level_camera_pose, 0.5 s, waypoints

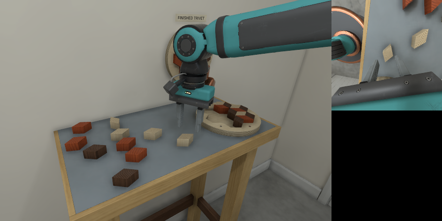R 73 279 483, 1 100 0, -87 1 50, 45. Camera 342, 1 44 90, 100 -2 0
R518570371501600500413501550045

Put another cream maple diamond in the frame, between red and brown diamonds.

R516578370500600500413500550045
